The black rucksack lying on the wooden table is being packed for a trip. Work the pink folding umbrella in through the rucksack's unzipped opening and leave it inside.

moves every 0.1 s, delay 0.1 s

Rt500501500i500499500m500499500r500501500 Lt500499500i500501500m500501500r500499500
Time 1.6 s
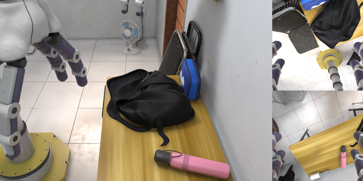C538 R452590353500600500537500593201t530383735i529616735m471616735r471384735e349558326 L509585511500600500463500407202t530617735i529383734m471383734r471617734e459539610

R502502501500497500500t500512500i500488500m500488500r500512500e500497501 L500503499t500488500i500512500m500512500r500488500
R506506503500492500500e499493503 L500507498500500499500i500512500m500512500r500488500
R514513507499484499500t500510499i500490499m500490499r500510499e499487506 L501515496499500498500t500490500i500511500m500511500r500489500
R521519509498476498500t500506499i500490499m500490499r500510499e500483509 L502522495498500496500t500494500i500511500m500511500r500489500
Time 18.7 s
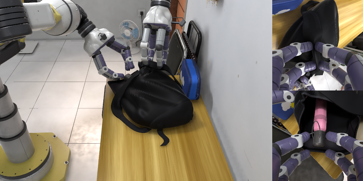C538 R487669507566570472435534432041t530468735i529535734m471534735r471466735e409571422 L521644481489582443473443423002t529503728i529475728m471485722r471513724e472587631

R503500501500499498500t500511500i500488500m500488500r500513500e503511497
R504500501500499498500i500490500m500494500r500506500e503512496
R503500502500500498500i500495500m500494500r500505500e503512498
R503500502500500497500t500502499i500498499m500497499r500503499e502508500
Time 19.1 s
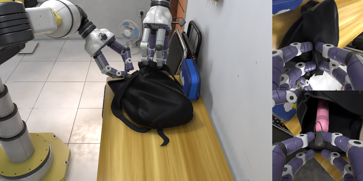C538 R488669508568568472436535431014t530481735i529521735m471522735r471479735e410575421 L521644481489582443473443422002t529503728i529475728m471485722r471513723e472587631

R503501501500500497500t500500499i500499500m500497500r500502500e501504501
R504502499i500499500
R506502497499500498500t500499500
R508503493498500498500
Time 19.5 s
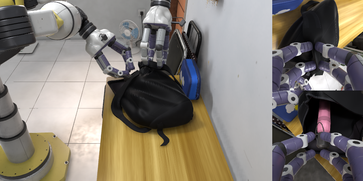C538 R490670508570566472437537431013t530481734i529519734m471519735r471481735e411577421 L521644481489582443473443422002t529503728i529475728m471485722r471513724e472587631

R510503489498501499500
R514503485497501499500
R516502482496502500500
R516502482496502500500
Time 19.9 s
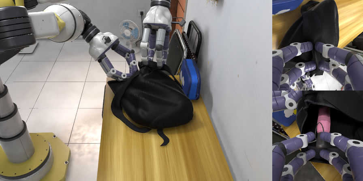C538 R495671502570564468437535431013t530481734i529519734m471518735r471481735e411578421 L521644481489582443473443422002t529503728i529475728m471485722r471513723e472587631

R517501481495502500500m500501500
R516501481495502499500
R517501481495502499500
R516502482495501500500
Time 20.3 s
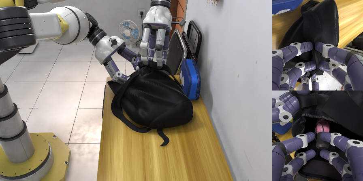C538 R502671494569561461435530431013t530481734i529519734m471519734r471481735e411578421 L521644481489582443473443422002t529503728i529475728m471485722r471513724e472587631

R515501483495501500500
R511501487497501499500e501504499
R507500491498501499500t500500501e502509497
R504500495m500501500e502509497
